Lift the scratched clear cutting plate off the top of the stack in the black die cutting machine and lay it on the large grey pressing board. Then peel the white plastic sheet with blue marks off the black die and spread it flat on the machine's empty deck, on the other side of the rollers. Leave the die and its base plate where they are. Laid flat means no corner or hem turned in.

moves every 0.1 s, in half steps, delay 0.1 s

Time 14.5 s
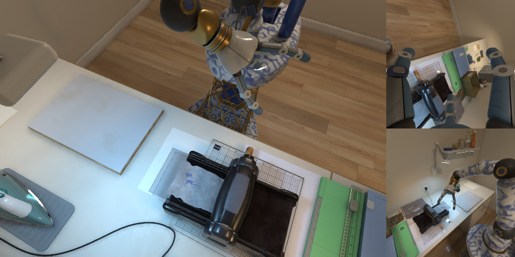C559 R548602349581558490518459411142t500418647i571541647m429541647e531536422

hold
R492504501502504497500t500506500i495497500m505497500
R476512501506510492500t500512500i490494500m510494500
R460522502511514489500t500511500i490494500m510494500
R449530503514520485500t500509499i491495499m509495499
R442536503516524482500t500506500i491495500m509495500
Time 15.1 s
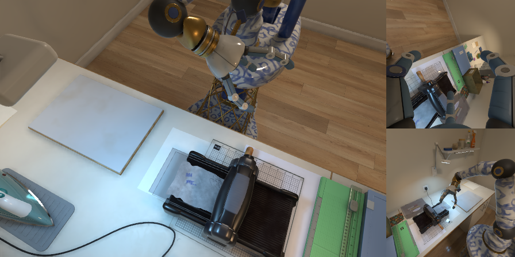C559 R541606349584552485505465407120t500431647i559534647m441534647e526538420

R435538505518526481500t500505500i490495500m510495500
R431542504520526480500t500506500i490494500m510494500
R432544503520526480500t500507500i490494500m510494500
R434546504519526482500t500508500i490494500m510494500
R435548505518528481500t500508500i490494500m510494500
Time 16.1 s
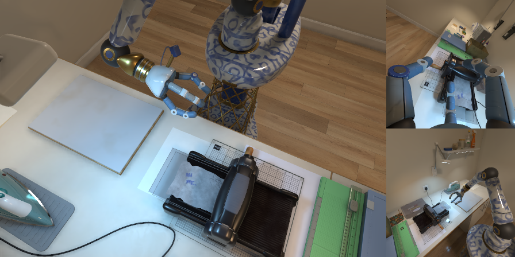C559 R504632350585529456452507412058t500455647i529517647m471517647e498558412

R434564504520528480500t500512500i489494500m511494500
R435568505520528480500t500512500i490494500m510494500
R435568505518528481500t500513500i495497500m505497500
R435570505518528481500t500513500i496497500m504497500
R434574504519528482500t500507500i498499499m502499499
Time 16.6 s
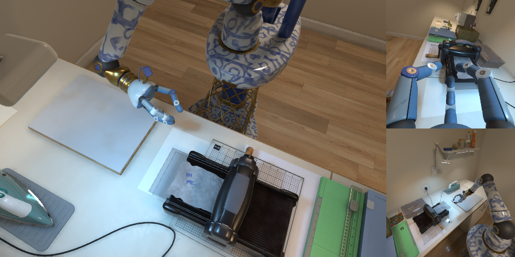C559 R485650351577522440436533430026t500476647i517510647m483510647e484575412

R438572502519528482500t500506497i489494495m511494495
R442566503518526484500t500503500i499499500m501500500
R452556503514522485500t500505499i496497498m504497498
R460548502511518489500t500511496i489494494m511494494
R474530500508512493500t500501500i503502501m497502501e492526497
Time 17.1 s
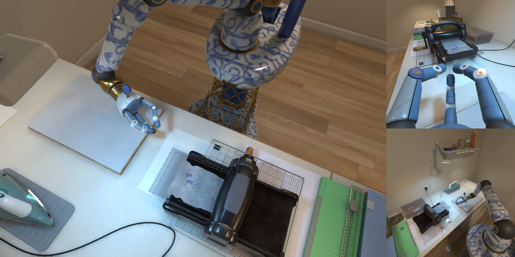C559 R470667352566521428430552451007t500485645i509505644m491505644e476591414

R489512501t500497502
hold
hold
R502498497
R513502487
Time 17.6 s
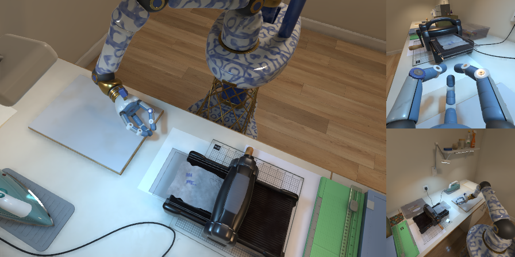C559 R469669351565521427430553453018t500482647i515508646m485509646e476592413

R523506474
R534508463
R541512454500502500500
R544512451
R544512453
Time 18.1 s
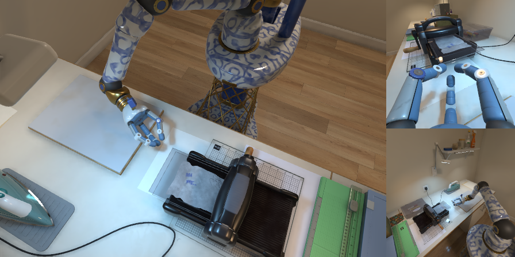C559 R478672341564521426429553453018t500482647i515508646m485509646e479592408

R536510460
R528508471
R515504484
hold
hold
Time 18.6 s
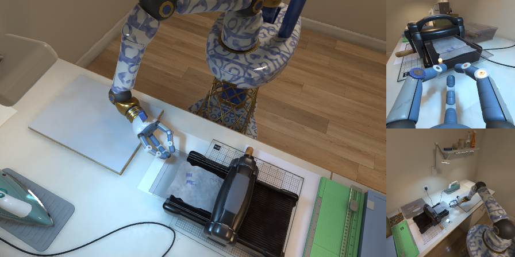C559 R484673334564521426429553454019t500482647i515508646m485509646e481592404

hold
R507498495
R513498487
R515498484
R514498485
R509500492
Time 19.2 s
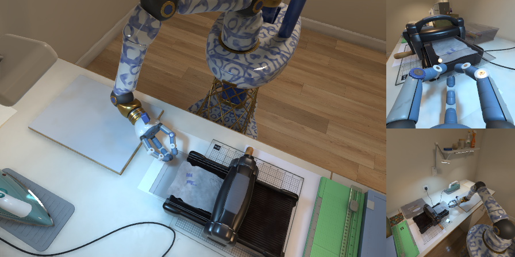C559 R487673331564521426429553454018t500482647i515508646m486509646e482591403

R504500495
Rm498500501
Rt500505500i496498500m502498501
hold
Rt500505500i496498500m503498501
Rt500505500i496498500m504498500
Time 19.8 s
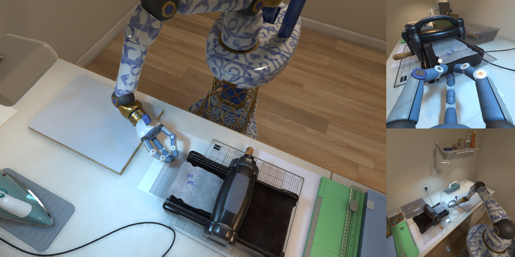C559 R488673331564521426429553454011t500487647i512507646m488507647e482591403

Rt500505500i496498500m504497500
Rt500505500i496497500m500499500
Rt500505500i495497500m500500499
Rt500500499i495497500
Rt500505497i494497496m509495496
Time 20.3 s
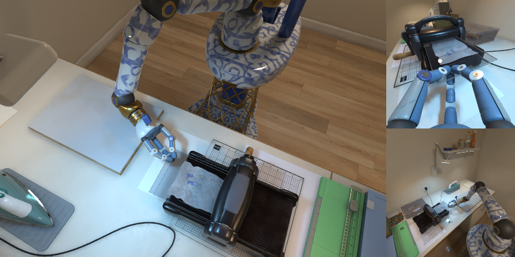C559 R488673331564521426429553454003t500493647i508504647m489507647e482591403

Rt500514491i483490487m520488488
Rt500523485i473485476m529483477
Rt500524483i471485474m531482474
Rt500523484
hold
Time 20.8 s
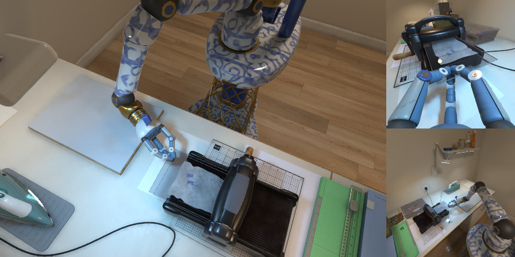C559 R488673331564521426429553454000t500495645i506502646m492506646e482591403

hold
R495496503502498501500
R488494506
R480492510
R473490512
R468486515i472485475
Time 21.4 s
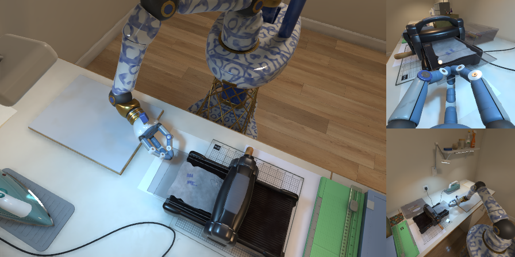C559 R484672332565522427429553453000t500495645i506502646m492506646e481591404

R465482516m529482475
R466468514
R470452512e503476510
R477434510e510460510
R484418508e516446512
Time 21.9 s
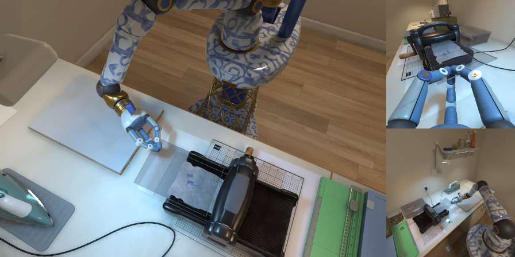C559 R475661336565522427429553453000t500494645i506502645m493506646e481586408

R485410509500502500500
R486412512
R476428524500504500500
R465448538500506500500
R451472556498508499500
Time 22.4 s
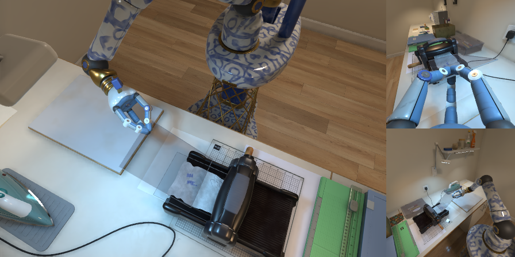C559 R469640342562523425427553456000t500494645i506502646m493506645e485572414

R440490567497510500500
R435500573499512502500
R434504575500514503500
R432504577499514502500
R431504578499514502500
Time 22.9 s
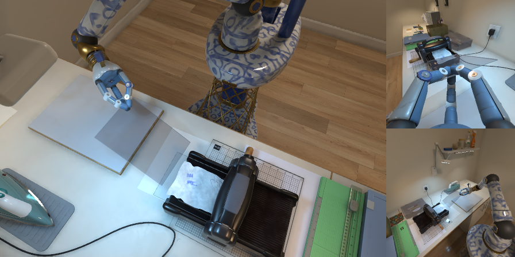C559 R453640360553524419422552464000t500494645i506502646m493506645e480573425

R432506577499512502500e477524536
R434508575500512503500
R437512570500512503500
R438518569499512502500
R441526566499512502500
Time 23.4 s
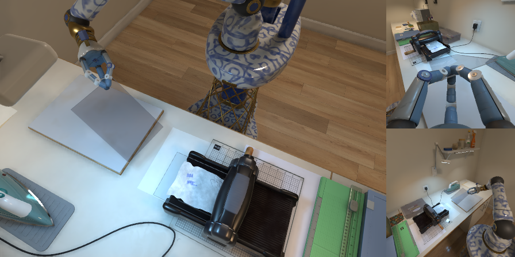C559 R435642380543526413417550474000t500494645i506502646m493506645e473581436

R446528559499512502500
R451528556499512502500
R455528551499510502500
R464524543500508500500m526480476
R474520530500506500500m522482479
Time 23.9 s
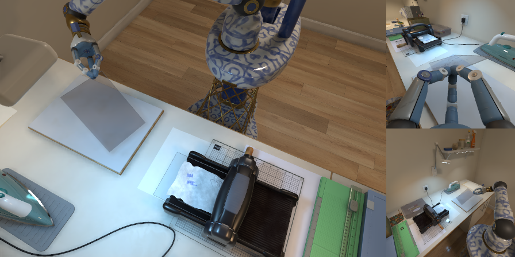C559 R420650397534526409415549482000t500495645i507502645m499506643e468593446

R485510516
hold
R500500500
hold
R501500498501502498500t500522485i471486476m522483480
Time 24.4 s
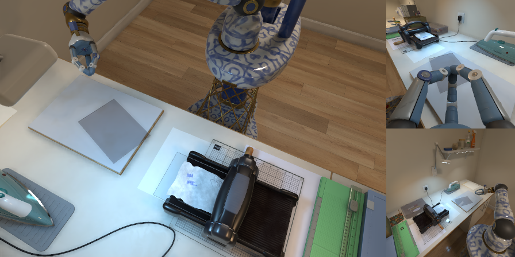C559 R418652399532526409414548483000t500495645i507501646m498506643e467596447

R506502489507510491500t500514490i479491484m514488487
R510502480515518481500t500498498i496501496m498497498
R518504471523526474500t500487501i508509501m486504503
R523506464529534469500t500487501i510510501m485504503e531424451
R527506455534540466500t500490502i509508502
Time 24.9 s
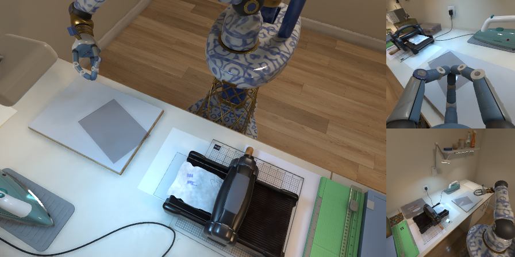C559 R421653393520535408424565508014t500484646i512508646m488508645e472582440

R531506451537542466500i505503501
R535510449539544467500
R538512448541546471500
R541514448541546476500t500501500i500499500m501500500
R545514449540546481500
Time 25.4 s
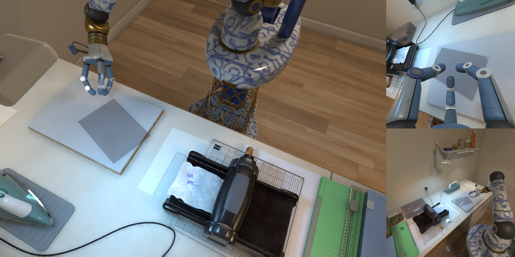C559 R431658378495565424464569562023t500481647i517510646m483510646e489561424

R547516453538548487500i499499500m501499500
R549518454536548490500
R552520457534548496500
R555522459532546502500
R557522463528544509500
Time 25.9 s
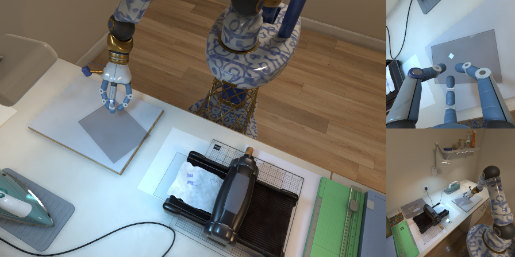C559 R443663368474583452499550587021t500481646i516510646m484509646e511550410

R557522466524542514500e573492453
R559526470521538519500e588510427
R560530476520534520500e619534397
R559530480516530525500e654564382
R556522478511526531500e674588392
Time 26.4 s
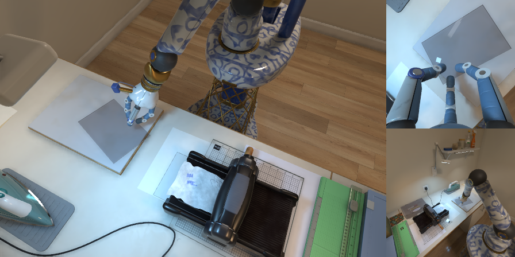C559 R458671362448583480524536590021t500481646i516509646m484509646e539555389

R554522476510520536500e679610414
R550530478509516537500e676634435
R543536481506514535500
R532540485502508530500
R522542492500504523500
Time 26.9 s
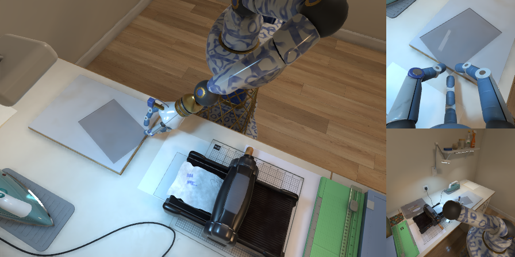C559 R471680357423563495526539588021t500481646i516509646m484509646e579587374

R510536497500500516500
R503530500499500507500
R500522500500500503500
R500514500
hold
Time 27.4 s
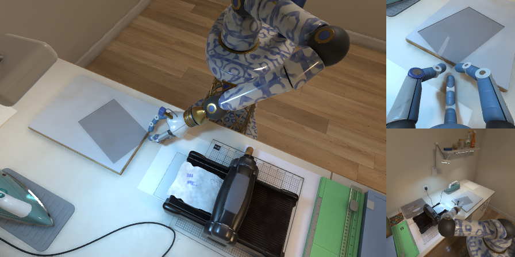C559 R472686357419559495524540588019t500481646i516509646m487507645e586601373

hold
Rm496503502
hold
R496500499t500498500i502501500m493505503
R490496500m492506503
R482494501m492506502
R474498500m493505502
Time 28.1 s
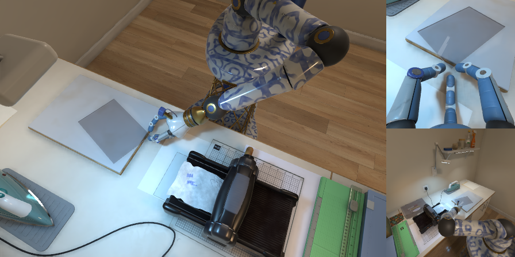C559 R470685357420559495524540588025t500479647i518510646m483510647e585600372

R474500500
R480502500
R484500500
R492498501500500503500
R497492500501500506500t500501500i499499500m500499500
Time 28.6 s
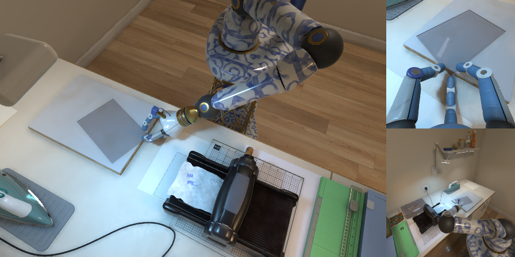C559 R466684357420559495524540588027t500479646i518510646m481512647e582601371

R503486500498500509500t500506498i493496497m509494496
R503484500498500509500t500514493i482490490m521487488
R502490501t500522488i474485482m529483480
Rt500516491i480488486m522487485
Rt500507497i489494494m512494493
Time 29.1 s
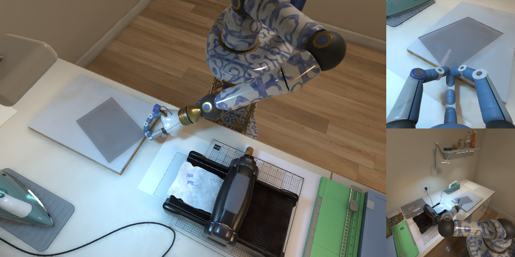C559 R466682357417555495522542588000t500493640i505502640m494501640e586603372

Rt500504498i491496495m509497495
Rt500489506i506505507m490508507
Ri505504506m491507506
Ri503503505
Ri499499502
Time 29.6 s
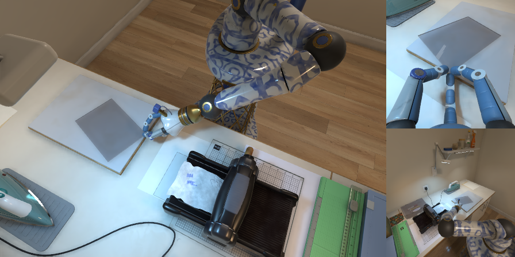C559 R466682357416555495522542588013t500483646i509506646m486508646e586604372

Rt500499500i497498500
Ri496497500
Ri495497500
Rt500507498i493496496m509495496
Rt500516492i483490486m520489488
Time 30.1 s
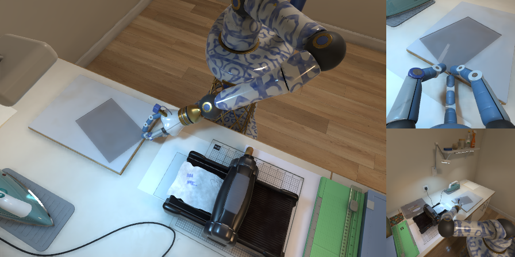C559 R466682357416555495522542588012t500482647i505503647m484509647e586604372

Rt500523487i476486477m529484479
Rt500517489i480489481m523487482
Rt500509495i488493490m515493490
Rt500496503i505502505m494505503
Rm493505503
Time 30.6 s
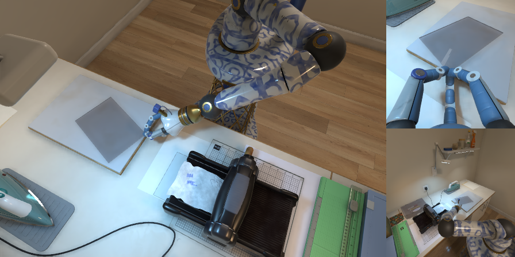C559 R466682357417555495522542588000t500489644i501499642m491504644e586604372

Rt500498502i504502504
Rt500502501
Rt500503500
Rt500504500m499501500
Rt500504500i499500500
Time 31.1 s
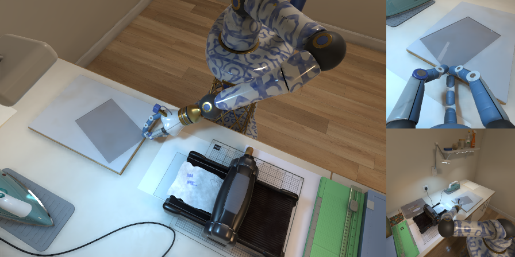C559 R466682357416555495522542588007t500488647i505502647m484509646e586604372

Rt500504500
Rt500505500
Rt500500499i506502499m505497500
R498494493499498494500t500491499i512505499m501500500
R494488482500498484500t500486499i516507499m495503500
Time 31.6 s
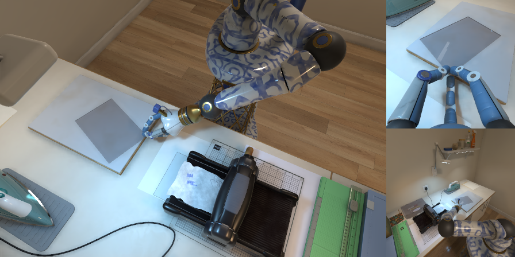C559 R466682357417555495522542588007t500490647i507504647m486508646e585602372

R485486473499498476500t500487500i512507500
R478486467499496472500
R470490464499494472500
R464496462498494470500
R463500463498494470500
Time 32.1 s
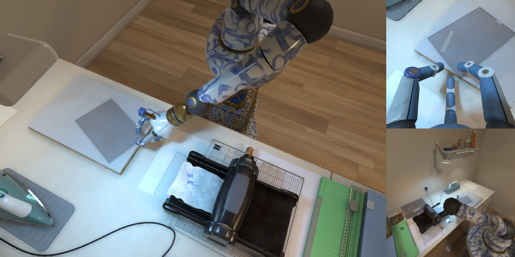C559 R461679349431572492528537589031t500476646i521511646m480512646e554575374

R462502468498496473500
R466508478499496479500
R472510491499496482500
R478510503498496486500
R480510515499498489500
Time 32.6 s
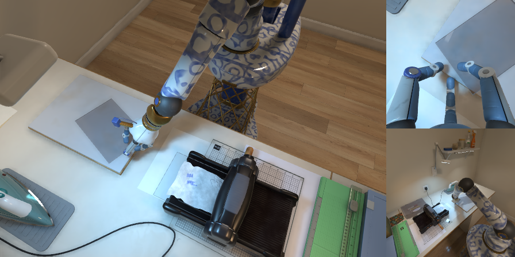C559 R452681343448585489532531590032t500476646i521512646m480512646e524566384

R481508521499500492500
R479502524499500494500
R477502526
R477502526500500497500
R479500524501500496500m500502500
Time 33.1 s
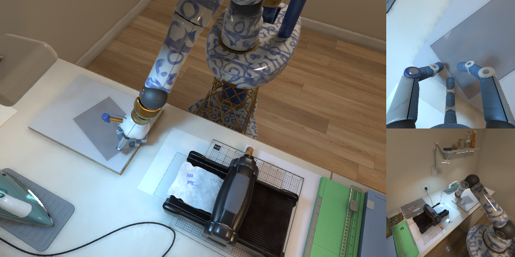C559 R447682349452587488533530590031t500476646i521512646m480510646e515565389

R477500523m499502501
R480500520501500498500m499502501
R485502516501500498500
R490502510m500502501
hold
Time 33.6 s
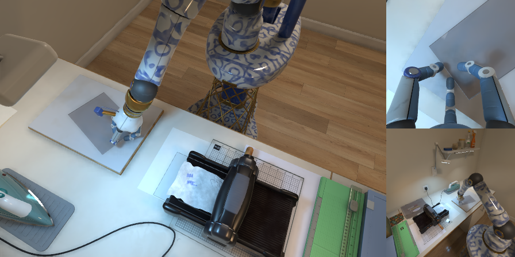C559 R442682354454588489533528590032t500476646i521512646m479511646e509564394

Rm499503501
hold
R500500500t500498500i502501500m497504501
R503490502t500493500i506504500m491508501
R506476502t500488500i511507500m484511500
R512462497500502497500t500484500i514509500m483510499
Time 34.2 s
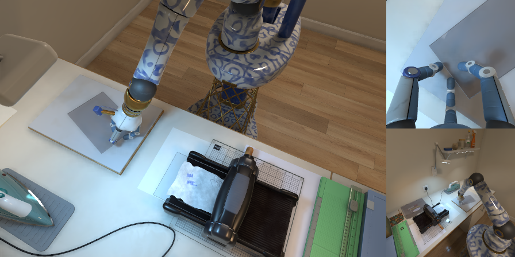C559 R442680354454588489533529590047t500469647i526515646m472518647e510562395

R522456492499504494500t500487500i512507500m489505499
R532454479500508487500m495501500
R544458466498514480500
R555466452497520472500e473498527
R565472439499522466500e457514522
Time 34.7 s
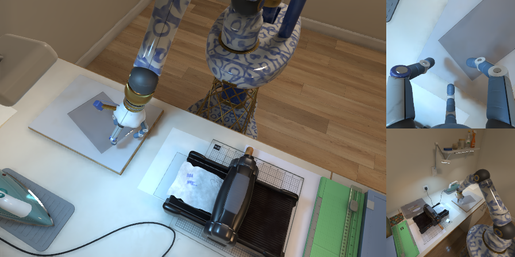C559 R451670349463593491544525586072t500456647i538522646m462522647e508557403

R570474433498524463500e449528513
R573474430497526462500e449538506
R573476430496528459500e450550499
R572478432496528459500e453556491
R569480435497526462500e459560488
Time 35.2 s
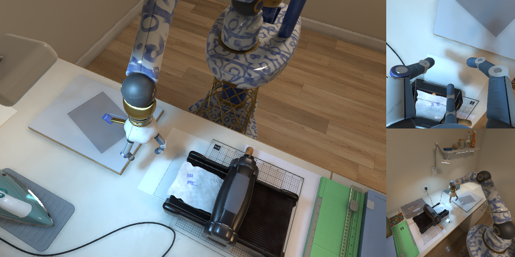C559 R471663331496600494569507572072t500456647i538522646m462522647e495567404

R564482438497524465500e464564484
R554484448496522469500e473556486
R541488461497516478500e481542488
R526492477498508486500e489528491
R510498490
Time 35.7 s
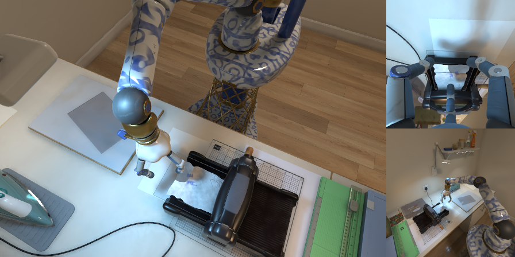C559 R486658317521597490580489558072t500456647i538522646m462522647e489580400

hold
hold
R507512498e494510501
R516526492e490524497
R523538487e495526491
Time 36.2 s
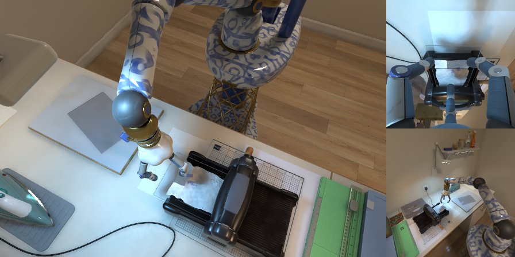C559 R488660316522597490580488558072t500456647i538522646m462522647e488582400

R525544487e501520486
R524542489
R519538492
R511532496
R507524498
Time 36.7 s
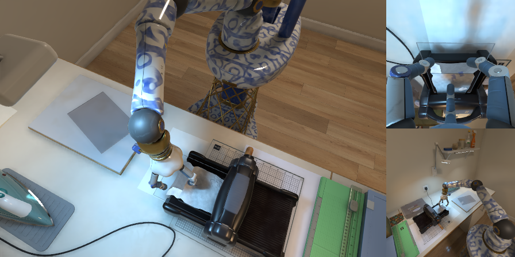C559 R494671313522597490580488558072t500456647i538522646m462522647e489587396

R504518498
R503514500
hold
hold
hold
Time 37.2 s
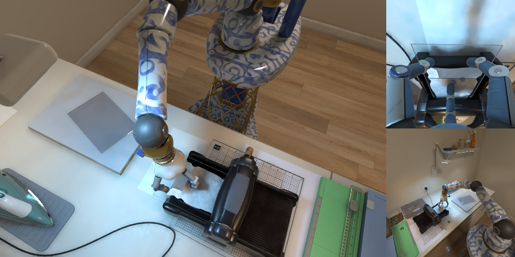C559 R494674312521597490581488558072t500456646i538522646m462522647e489588396

Rt500505500i496498501m504497500
hold
hold
Rt500505500i496497500m505498500
R498506499500502500500i496497500
Rt500504500i496497500
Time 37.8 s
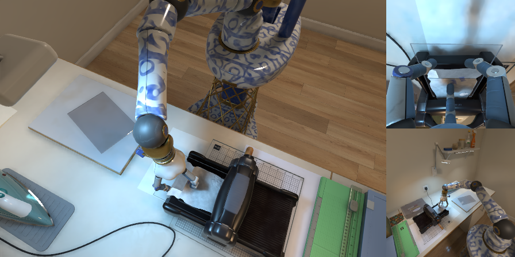C559 R495674312522597490581488558063t500463646i533519646m463521647e489589396

Rt500504500i496497500
R499506502t500504500i496497500m500499500
Rt500504500i496498500
Rt500504500i496498500
Rt500504500i496498500
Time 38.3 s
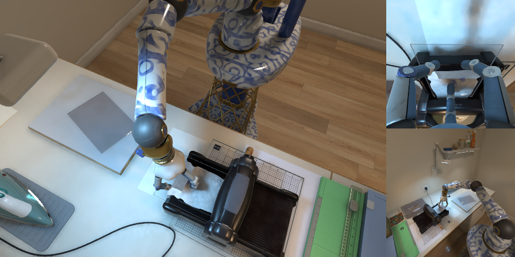C559 R494674312522597489581488557055t500469646i527516646m462522646e488589396

Rt500504500i496498500m500499500
Rt500504500i496498500
Rt500504500i496498500
Rt500504500i496498500
Rt500504500i496498500
